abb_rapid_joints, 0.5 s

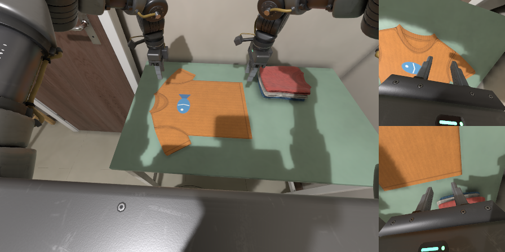R joints 111 14 -128 67 -68 30 -127, 644 -229 113, 0 0 -100, 100 0 0, 45. L joints 110 6 -129 63 -65 34 59, 647 159 104, -1 0 -100, 100 0 -1, 45. Torso joints 630. Base. Camera 118 3 530, 51 3 -86, 5 -100 0
T_ROB_R: MoveAbsJ [110.7,14.3,-127.6,67.5,-67.6,30.5,-127.3], vmax, fine, tool0;
T_ROB_R: g_MoveTo 45.0;
T_ROB_L: MoveAbsJ [109.5,5.7,-129.0,63.5,-64.8,33.6,58.5], vmax, fine, tool0;
T_ROB_L: g_MoveTo 45.0;
Set_torso [630.0];
Set_base [0.0,0.0,0.0];

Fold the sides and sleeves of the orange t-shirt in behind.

T_ROB_R: MoveAbsJ [104.0,15.1,-127.7,67.8,-62.9,24.8,-125.7], vmax, fine, tool0;
T_ROB_L: MoveAbsJ [102.1,6.5,-126.1,61.8,-64.2,26.7,57.4], vmax, fine, tool0;
